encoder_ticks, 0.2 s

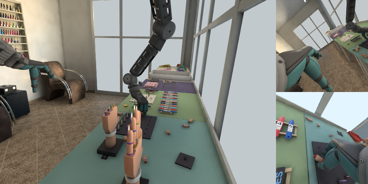R joints 22 46 -88 72 75 -64 -150, 162 -341 23, 0 0 -100, -100 3 0, 8, tips 15 31 125, 15 64 126, 6 43 74, -10 40 66. L joints -30 26 -11 117 60 -37 -56, 331 131 247, 21 -26 -94, -59 74 -34, 96, tips 15 12 123, 24 -105 124, 6 -106 125, -10 -40 66. Torso joints 676. Camera -503 283 425, 72 -63 -28, -66 -75 2
2294,2567,1052,2869,2906,1321,344,8,15,31,125,15,64,126,6,43,74,-10,40,66,1704,2340,1919,3377,2731,1626,1410,96,15,12,123,24,-105,124,6,-106,125,-10,-40,66,676

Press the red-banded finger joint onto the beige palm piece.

2294,2565,1052,2867,2905,1322,345,0,15,32,125,15,62,126,6,43,74,-10,40,66,1703,2340,1920,3378,2732,1626,1410,96,15,12,123,24,-106,124,5,-106,125,-10,-40,66,676
